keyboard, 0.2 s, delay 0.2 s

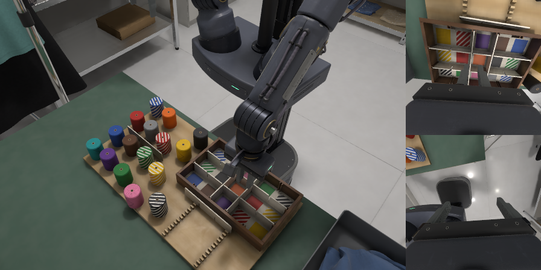R -213 519 1030, 0 100 0, -66 0 75, 110. L 99 683 433, 0 100 -1, -75 0 66, 20. Base. Camera 780, -1 76 65, 100 1 0

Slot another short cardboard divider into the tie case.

L> a29 r2 w19 q8 x8
